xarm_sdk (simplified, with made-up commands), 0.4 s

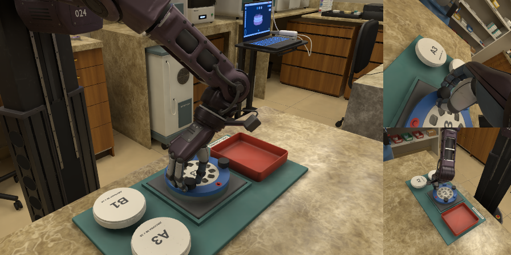R 510 -236 65, 0 0 -100, -57 -82 -1, 21, tips 13 21 104, 20 55 105, 5 55 106, -9 34 56, -18 33 50. Base. Camera 699 -678 427, -34 82 -45, 92 39 0
arm.set_servo_cartesian([510.1, -235.6, 65.2, -179.7, -0.1, -34.9])
arm.set_gripper_position(224)
arm.move_thumb(13.0, 21.2, 104.5)
arm.move_index(20.0, 55.1, 105.2)
arm.move_middle(5.0, 55.0, 105.8)
arm.move_ring(-8.6, 33.7, 55.6)
arm.move_little(-17.6, 33.0, 50.2)
base.move(0.0, 0.0, 0.0)

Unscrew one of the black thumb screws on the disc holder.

arm.set_servo_cartesian([510.7, -236.3, 65.0, -179.6, 0.0, -24.9])
arm.set_gripper_position(7)
arm.move_thumb(20.5, 68.1, 73.9)
arm.move_index(16.6, 30.8, 93.8)
arm.move_middle(3.6, 30.6, 90.8)
arm.move_ring(-8.6, 33.7, 52.7)
arm.move_little(-16.8, 33.0, 47.3)
base.move(0.0, -0.1, 0.0)
